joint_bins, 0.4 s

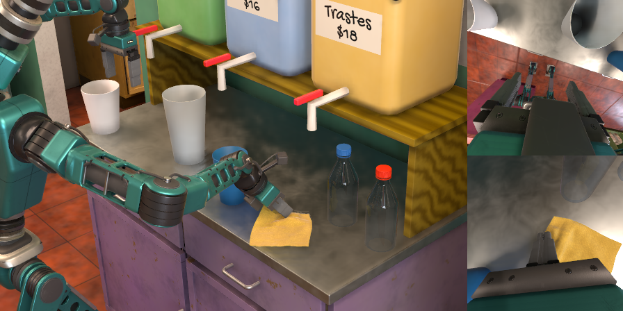R joints 34 81 -49 102 51 -49 -131, 497 -489 823, 60 -18 -78, -29 -96 0, 2. L joints 116 14 -91 82 115 -98 70, 434 12 1071, 0 0 -100, 0 -100 0, 94. Torso joints 127. Camera -725 -1549 1841, 62 63 -47, 69 -72 -5

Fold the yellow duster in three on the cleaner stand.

143 115 120 133 101 88 181 55 128 128 128 129 128 128 128 255 129
